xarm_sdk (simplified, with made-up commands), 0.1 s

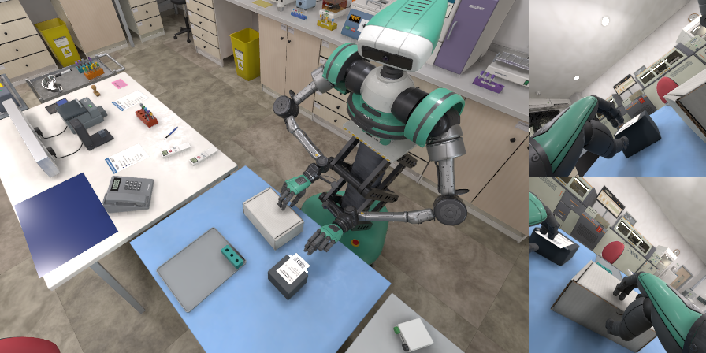R 483 -5 78, 50 0 -87, 87 -1 50, 43, tips 14 17 124, 23 76 125, 6 75 125, -10 41 66, -21 39 59. L 538 202 76, 84 11 -53, -53 -7 -85, 24, tips 15 -27 125, 24 -66 125, 6 -66 125, -10 -40 66, -21 -39 60. Base. Camera 949 535 1070, -36 -55 -75, -82 57 -2
right.set_servo_cartesian([482.6, -4.5, 77.7, 149.9, -0.2, 89.8])
right.set_gripper_position(381)
right.move_thumb(14.3, 17.2, 123.8)
right.move_index(23.4, 75.6, 125.1)
right.move_middle(5.9, 74.8, 125.4)
right.move_ring(-9.8, 40.6, 65.7)
right.move_little(-21.0, 39.4, 59.3)
left.set_servo_cartesian([537.9, 202.3, 75.9, -122.1, -0.2, -82.5])
left.set_gripper_position(217)
left.move_thumb(15.1, -26.8, 124.8)
left.move_index(23.7, -66.2, 125.1)
left.move_middle(6.4, -66.3, 125.3)
left.move_ring(-9.8, -39.8, 66.1)
left.move_little(-21.0, -38.9, 59.5)
base.move(0.0, 0.0, 0.0)

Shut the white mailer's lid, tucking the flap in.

right.set_servo_cartesian([482.7, -4.6, 76.8, 150.0, -0.2, 89.7])
right.set_gripper_position(365)
right.move_thumb(14.6, 16.7, 124.1)
right.move_index(23.5, 75.9, 125.0)
right.move_middle(6.4, 71.8, 124.6)
right.move_little(-21.5, 39.5, 58.9)
left.set_servo_cartesian([543.0, 203.6, 74.5, -122.1, -0.2, -82.5])
left.set_gripper_position(218)
left.move_thumb(14.4, -26.0, 124.8)
left.move_middle(6.4, -66.2, 125.4)
left.move_little(-21.2, -39.4, 59.1)
base.move(0.1, 0.1, 0.0)
